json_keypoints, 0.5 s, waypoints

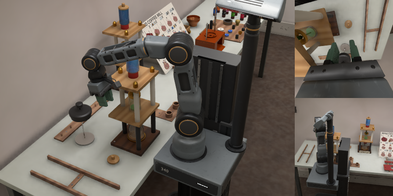R 183 -321 1146, -4 19 -98, 100 4 -4, 32. Base. Camera 1143 478 2006, -70 -44 -57, -51 86 -3
{"arm": {"points": [188.9, -343.9, 1263.9, 157.7, -321.9, 1147.2, 209.3, -319.8, 1145.3]}, "base": [0.0, 0.0, 0.000]}

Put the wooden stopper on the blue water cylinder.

{"arm": {"points": [220.1, -352.0, 1069.7, 180.1, -329.4, 955.9, 227.6, -309.1, 954.9]}, "base": [0.2, 0.0, 0.000]}
